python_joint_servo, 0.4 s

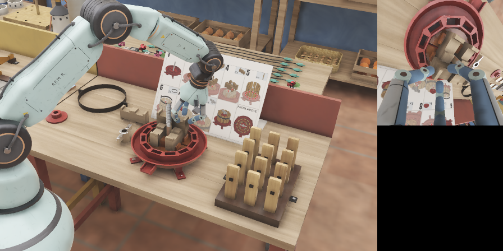R joints 31 41 79 21 64 -132, 499 -235 153, 1 30 -95, 1 95 30, 33, tips 0 -22 145, 24 12 147, -23 12 147. Torso joints 291. Base. Camera -554 -740 946, 74 35 -58, 43 -90 2
arm.servo_j([0.548, 0.720, 1.377, 0.361, 1.123, -2.298])
arm.gripper.move(0.033)
arm.move_thumb(0.000, -0.022, 0.145)
arm.move_index(0.024, 0.012, 0.147)
arm.move_middle(-0.023, 0.012, 0.147)
torso.move(0.291)
base.move(0.000, 0.000, 0.000)

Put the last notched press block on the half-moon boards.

arm.servo_j([0.480, 0.715, 1.276, 0.340, 1.197, -2.200])
arm.gripper.move(0.037)
arm.move_thumb(0.000, -0.026, 0.146)
arm.move_index(0.024, 0.013, 0.147)
arm.move_middle(-0.024, 0.014, 0.147)
